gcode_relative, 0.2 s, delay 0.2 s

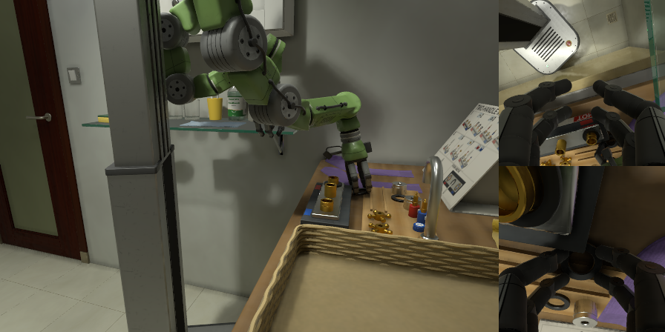R 512 61 26, 22 -12 -97, 22 97 -7, 30, tips 18 -22 146, 18 24 146, -18 23 146, -18 -24 146. L 244 170 190, 0 0 -100, 70 71 0, 24, tips 18 20 147, 18 -20 147, -18 -20 147, -18 20 147. Base. Camera 92 -827 345, 8 96 -26, 100 -8 -1

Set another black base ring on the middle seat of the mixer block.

T1 G91 G1 X0.8 Y-0.9 Z12.8 A1.9 B1.0 C0.5 S14.8
T2 G91 G1 X0.0 Y0.0 Z0.0 A0.0 B0.0 C0.0 S24.0
